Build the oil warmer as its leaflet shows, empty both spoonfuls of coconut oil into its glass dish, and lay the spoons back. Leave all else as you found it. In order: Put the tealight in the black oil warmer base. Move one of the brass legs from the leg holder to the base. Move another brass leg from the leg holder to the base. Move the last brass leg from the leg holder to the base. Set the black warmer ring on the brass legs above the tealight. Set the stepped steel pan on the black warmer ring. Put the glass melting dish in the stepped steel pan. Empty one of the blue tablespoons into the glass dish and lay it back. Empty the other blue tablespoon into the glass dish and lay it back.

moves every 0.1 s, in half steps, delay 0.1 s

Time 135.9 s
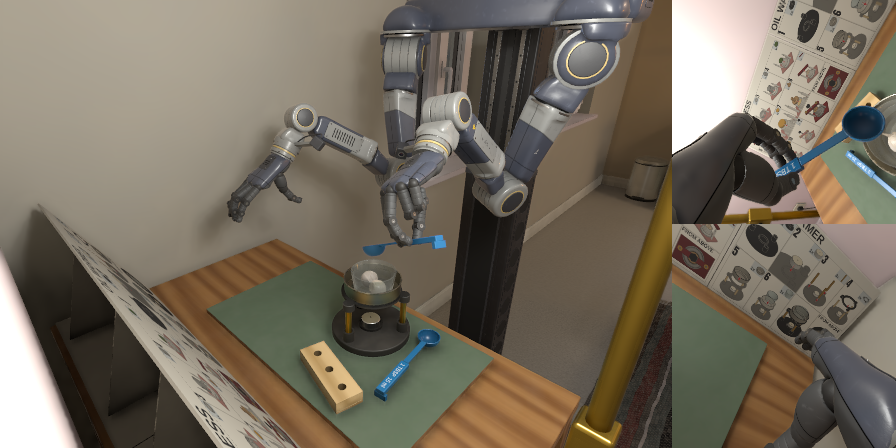C524 R459589465500600500424500435096t515463606i521630607m504630608r487631604l469624585e539578504 L530571393514589456583514554011t517467624i524441626m507441625r490457556l478458551e593577464

L518526493488454510500
L516526491489452512500
L515526490492452512500e497496513
L517526489495452512500
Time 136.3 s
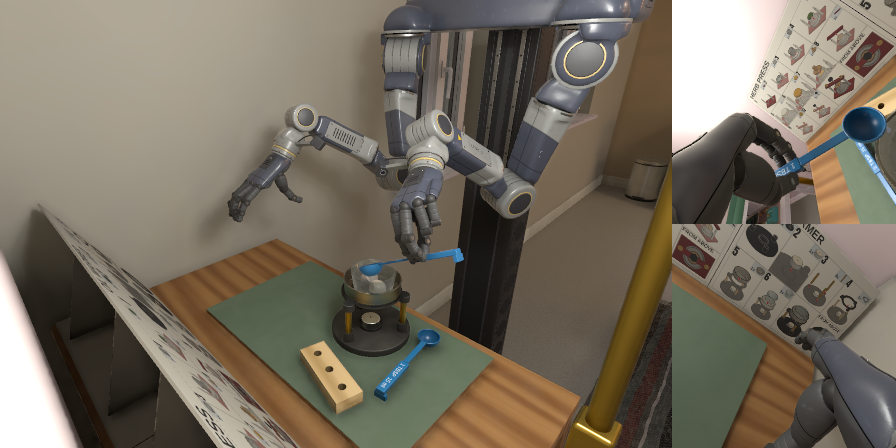C524 R459589465500600500424500435096t515463606i521630607m504630608r487631604l469624585e539578504 L534578391522587456558525578011t516467624i524441626m507441625r490457556l478458551e598578465

L518526490496452514500
L519526489497452515500
L519526489500452516500
L519526489503452516500
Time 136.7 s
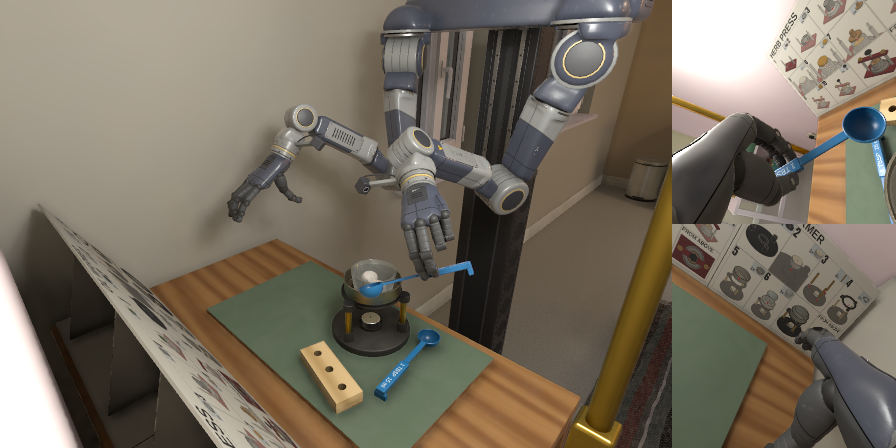C524 R459589465500600500424500435096t515463606i521630607m504630608r487631604l469624585e539578504 L537584388528589463524531592011t516467624i524441626m507441625r490457556l478458551e594577467

L521526488504452517500
L521524488505454519500
L521524488507454520500
L522524486508456522500e460480502
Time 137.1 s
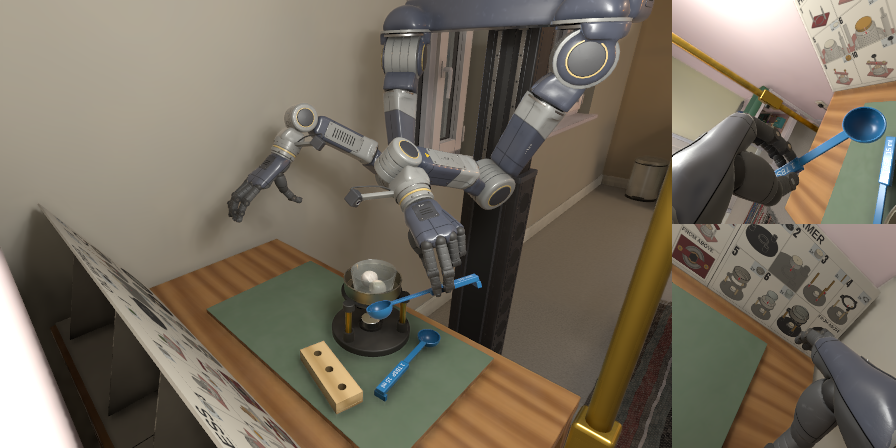C524 R459589465500600500424500435096t515463606i521630607m504630608r487631604l469624585e539578504 L541590386526593476486529595011t516467624i524441626m507441625r490457556l478458551e587574468

L524526488511456525500
L522526489512458527500
L524524488513458525500
L524528488513460525500
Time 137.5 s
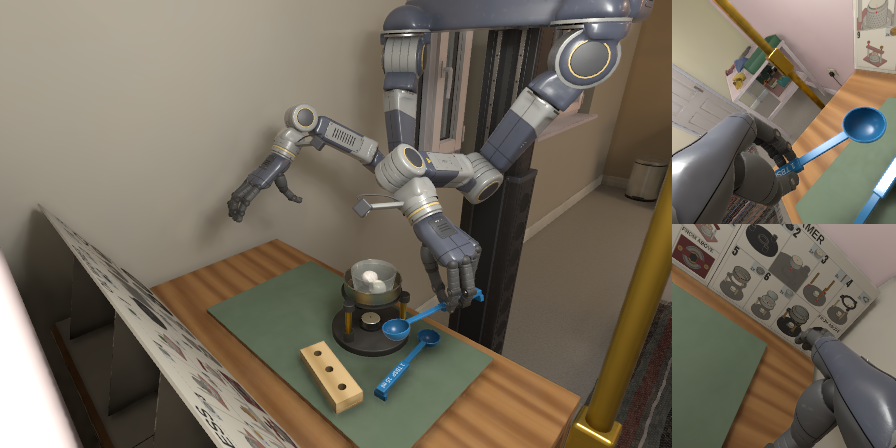C524 R459589465500600500424500435096t515463606i521630607m504630608r487631604l469624585e539578504 L545596384514599491451515586011t516467624i524441626m507441625r490457556l478458551e579570467

L522546489515462527500
L521566490513468525500
L515584493509480516500e505506493
L507592496e513510494
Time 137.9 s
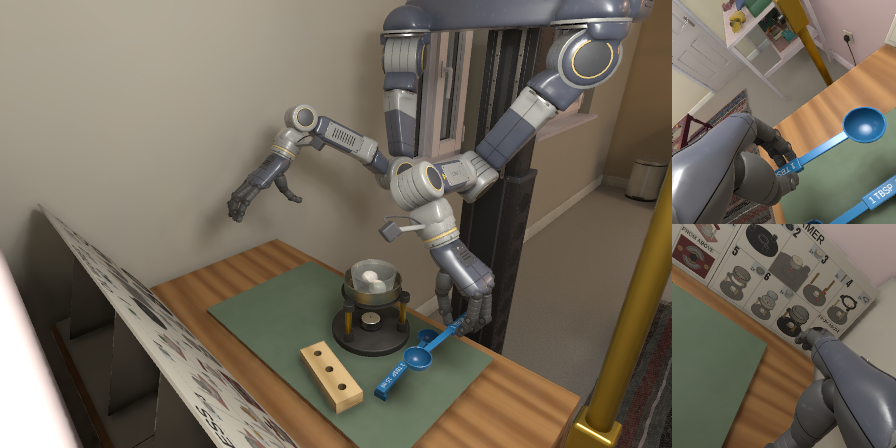C524 R459589465500600500424500435096t515463606i521630607m504630608r487631604l469624585e539578504 L549608382496600502429496571011t516467624i524441626m507441625r490457556l478458551e575568465

L503578500500498503500
L503558503
L501542502500500500500
L503530500t502483494i498510496m499507496
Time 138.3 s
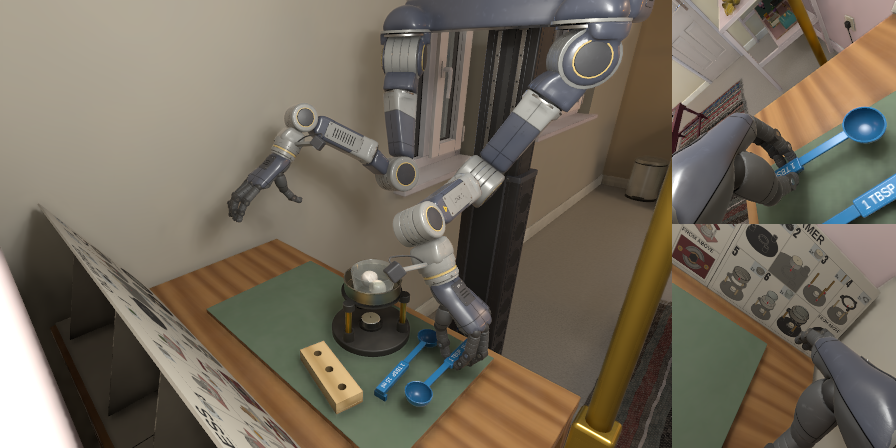C524 R459589465500600500424500435096t515463606i521630607m504630608r487631604l469624585e539578504 L549624382495600503428494569011t516467624i524441626m507441625r490457556l478458551e579570464

L503516500t501494499i499503499m500503499
L501506502t500501500i500499500m500499500
Lt500502500i500498500m500498500
Lt500503500i500497500m500496500
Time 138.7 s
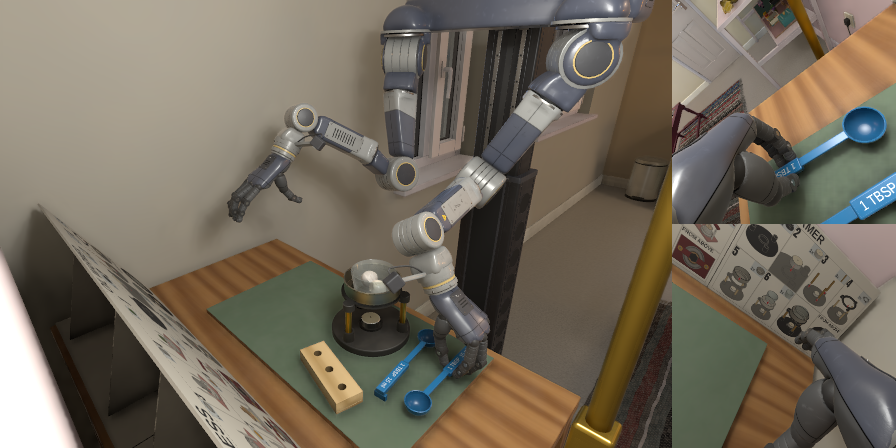C524 R459589465500600500424500435096t515463606i521630607m504630608r487631604l469624585e539578504 L549627382495600503428494569014t516469625i524440626m507440625r490457556l478458551e579571463

Lt500503500i500496500m500496500
Lt500505500i500493500m500494500r500502504l501501504
Lt500503500r500501503l500501503
Li500497500r500502506l501502505
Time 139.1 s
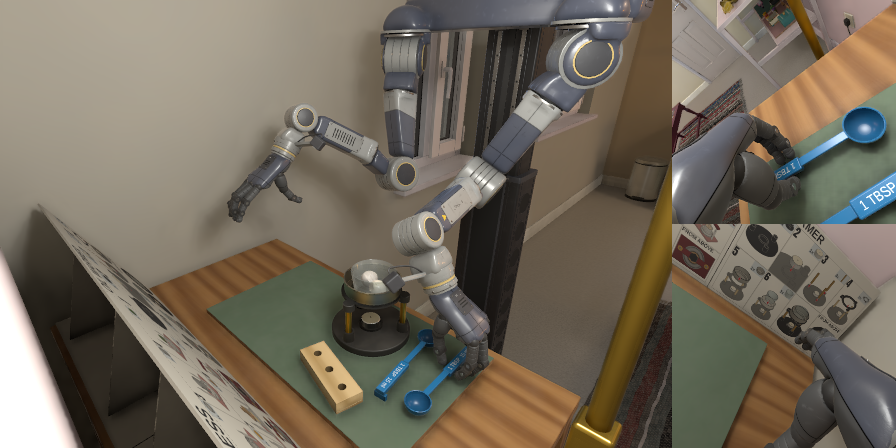C524 R459589465500600500424500435096t515463606i521630607m504630608r487631604l469624585e539578504 L549627382495600503428494569024t515473625i524434626m507434625r490458558l478459553e579571463

Lm499499500l500501503
L503490500
L503474500r500500502l500500502
L501462502500506500500t500507500i500493500m500493500r500500502
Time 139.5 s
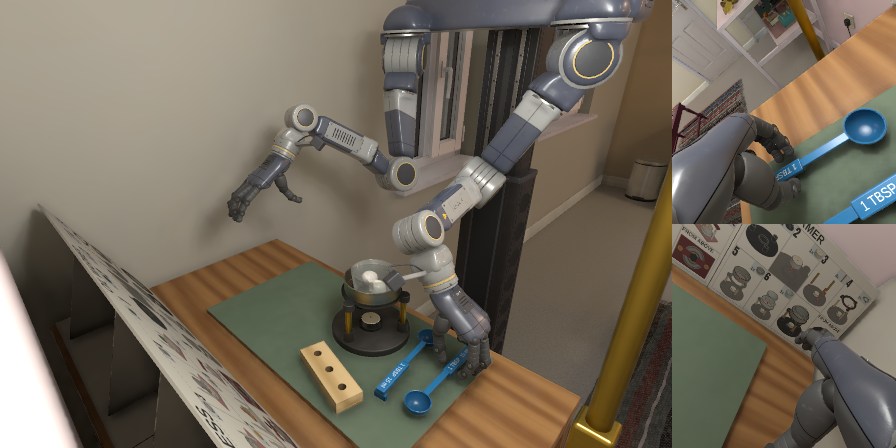C524 R459589465500600500424500435096t515463606i521630607m504630608r487631604l469624585e539578504 L549626382495600503428494569027t515474625i524432626m506432625r490460562l478460556e579571463

L501460502499518498500t500515500i500484500m500484500r500500502l501500502
L501464502499528498500t500515499i500485499m500485500r500500502l501500502
L500472500498534501500r500500502
L502478499498538501500t500504500e531514508
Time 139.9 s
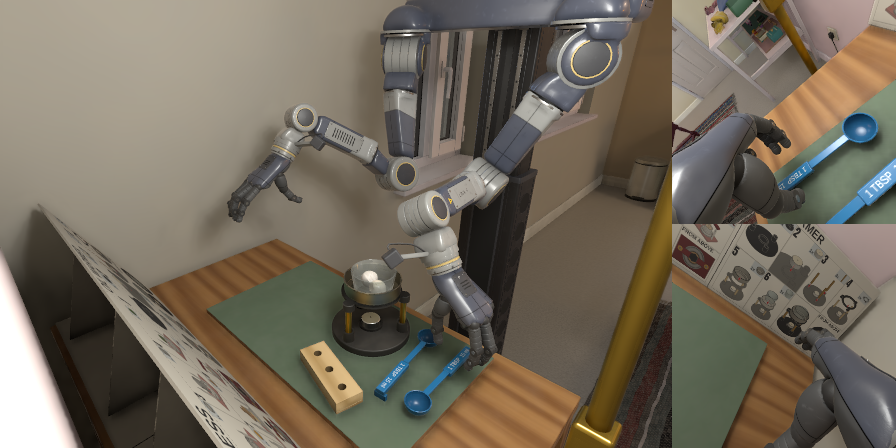C524 R459589465500600500424500435096t515463606i521630607m504630608r487631604l469624585e539578504 L549618382496600503440495580055t515488624i524418625m506417625r490460565l479461559e582572465

L502480499497538500500
L500478500499536498500
L500478500500538500500
L502480499498538501500
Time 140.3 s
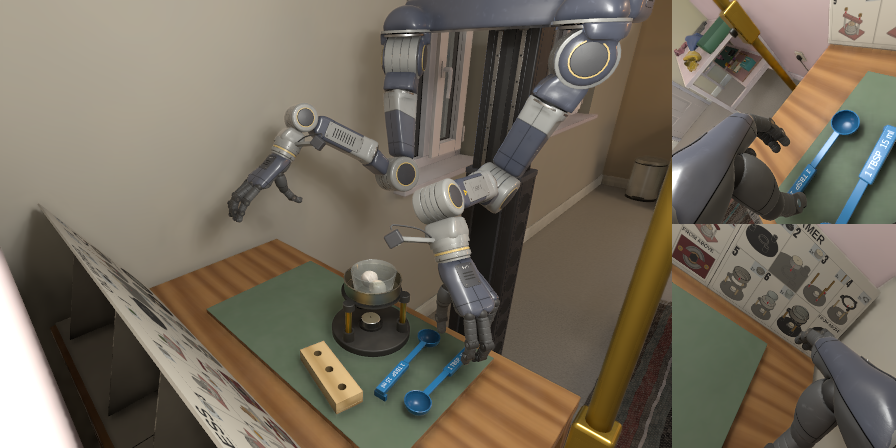C524 R459589465500600500424500435096t515463606i521630607m504630608r487631604l469624585e539578504 L549613381497600503465496593059t515491625i524416625m506416625r490460566l479461559e589575466

L503480500497538500500
L501478502497536500500
L500478500498536501500
L500478500500538500500
